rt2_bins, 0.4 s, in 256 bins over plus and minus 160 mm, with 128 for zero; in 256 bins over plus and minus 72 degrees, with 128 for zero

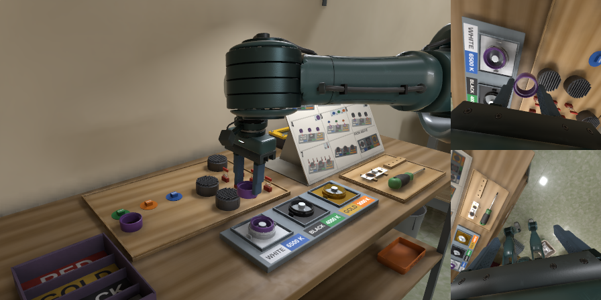R 399 -119 312, 0 0 -100, 0 -100 0, 110. L 212 526 89, 0 1 -100, 71 71 1, 47. Base. Camera -494 521 447, 93 7 -37, 8 -100 1

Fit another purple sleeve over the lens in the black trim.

0 128 128 128 128 128 128 0 136 60 125 127 128 128 157 128 128 128
